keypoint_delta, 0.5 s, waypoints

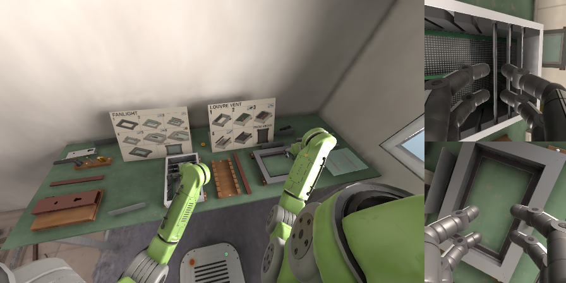R 419 604 410, 20 92 35, 55 19 -81, 36, tips 18 -26 147, 18 26 147, -18 26 147, -18 -26 147. L -150 655 353, -38 80 47, -12 -55 83, 13, tips 18 14 146, 18 -14 146, -18 -14 147, -18 15 147. Base. Camera 744, 0 76 65, 100 0 0

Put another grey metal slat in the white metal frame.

R500500500503501497498499504t500500501i500500500m500500500r500500500 L485471522562529489566524476t500499500i500500500m500500500r500500500 B500500500
